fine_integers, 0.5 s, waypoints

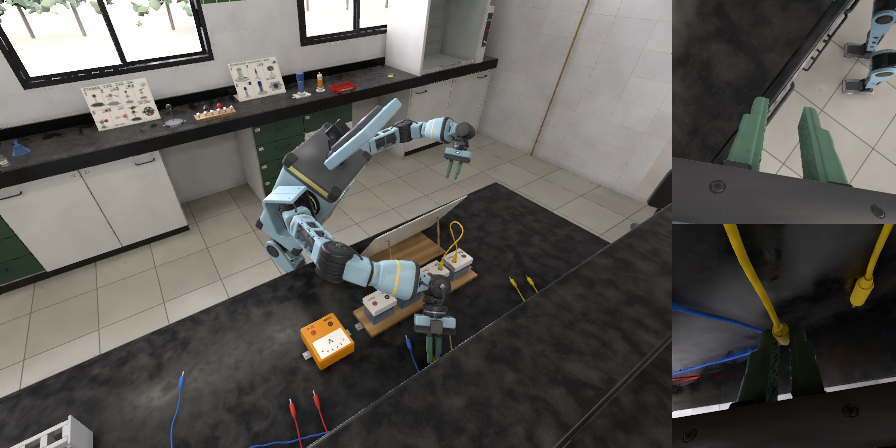R 666 -495 36, 24 -69 -68, 95 32 1, 10. L 531 377 132, -3 -54 -84, -99 14 -5, 26. Base. Camera 658 -1062 956, -36 69 -63, 90 44 -3
66576,-49496,3585,14078,19446,-5989,1040,53053,37673,13169,17487,-20404,5660,2590,0,0,0

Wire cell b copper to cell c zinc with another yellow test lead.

65988,-48005,17501,14103,19435,-5980,12,47309,30319,15862,17176,-20893,6433,2590,0,0,0
